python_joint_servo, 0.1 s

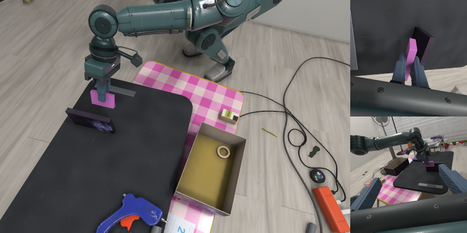R joints 11 33 -21 109 -74 48 -64, 441 -62 582, 29 96 -7, 96 -29 -3, 110. L joints 54 23 -51 54 -148 74 159, 644 286 410, 32 21 -92, 65 67 37, 11. Torso joints 17. Camera 669 667 875, -32 -40 -86, -85 52 8
right.servo_j([0.190, 0.580, -0.373, 1.910, -1.285, 0.832, -1.122])
right.gripper.move(0.110)
left.servo_j([0.941, 0.400, -0.896, 0.947, -2.581, 1.295, 2.773])
left.gripper.move(0.011)
torso.move(0.017)

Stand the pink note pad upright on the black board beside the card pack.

right.servo_j([0.189, 0.580, -0.372, 1.910, -1.284, 0.833, -1.123])
left.servo_j([0.957, 0.289, -0.917, 0.772, -2.610, 1.195, 2.776])
left.gripper.move(0.008)
